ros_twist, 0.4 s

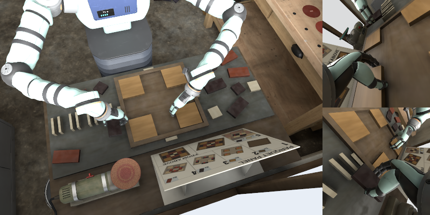R 529 -116 80, 11 -27 -96, 2 96 -26, 45, tips 13 7 104, 19 65 105, 5 65 105. L 520 157 34, 0 0 -100, -50 87 0, 50, tips 13 -8 105, 20 -71 105, 5 -71 105. Base. Camera 846 -43 861, -39 15 -91, 29 96 3

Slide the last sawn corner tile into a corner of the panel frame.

right_twist: {linear: {x: 0.000, y: -0.001, z: 0.000}, angular: {x: 0.00, y: 0.00, z: 0.00}}
right_gripper: {position: 0.030}
right_thumb: {thumb_x: -0.005, thumb_y: 0.000, thumb_z: 0.000}
right_index: {index_x: 0.000, index_y: 0.000, index_z: 0.000}
right_middle: {middle_x: 0.000, middle_y: 0.000, middle_z: 0.000}
left_twist: {linear: {x: 0.003, y: 0.000, z: 0.000}, angular: {x: 0.00, y: 0.00, z: 0.00}}
left_gripper: {position: 0.050}
left_thumb: {thumb_x: 0.000, thumb_y: 0.000, thumb_z: 0.000}
left_index: {index_x: 0.000, index_y: 0.000, index_z: 0.000}
left_middle: {middle_x: 0.000, middle_y: 0.000, middle_z: 0.000}
cmd_vel: {linear: {x: 0.000, y: 0.000}, angular: {z: 0.000}}
